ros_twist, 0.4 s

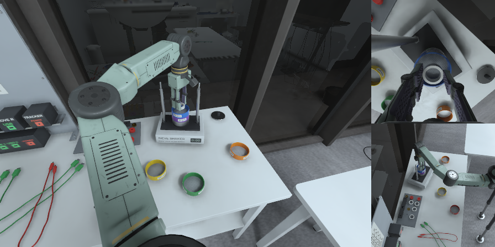R 833 -120 939, 0 0 -100, 62 -79 0, 38. Base. Head -12 42. Camera 238 -17 1355, 73 -15 -67, -21 -98 0

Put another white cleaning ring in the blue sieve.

twist: {linear: {x: 0.000, y: 0.000, z: -0.054}, angular: {x: 0.00, y: 0.00, z: 0.00}}
gripper: {position: 0.028}
cmd_vel: {linear: {x: 0.000, y: 0.000}, angular: {z: 0.000}}
head: {pan: 0.00, tilt: 0.00}
